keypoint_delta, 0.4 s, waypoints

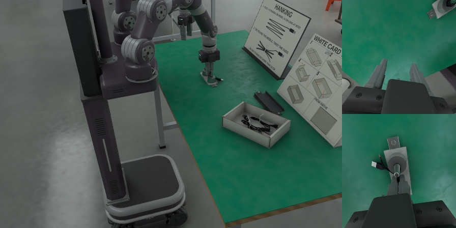R 138 804 1523, 0 100 0, -97 0 -25, 6. L 37 688 1747, 0 100 0, -51 0 -86, 56. Base. Camera 838, -4 56 82, 100 7 0

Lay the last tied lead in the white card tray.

R501490500492499499504499502 L499501499502500502502499501 B500500500
